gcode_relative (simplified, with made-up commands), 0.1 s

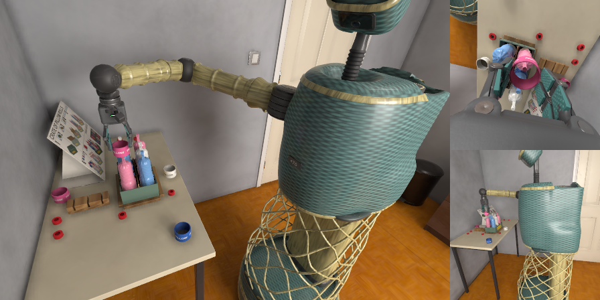R 698 -388 286, 1 0 -100, 99 -11 0, 55. Base. Camera 743 433 737, -44 -72 -54, -87 49 5

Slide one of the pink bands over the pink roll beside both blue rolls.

G91 G1 X0.1 Y-1.7 Z-6.3 A0.0 B0.0 C0.0 S48.4
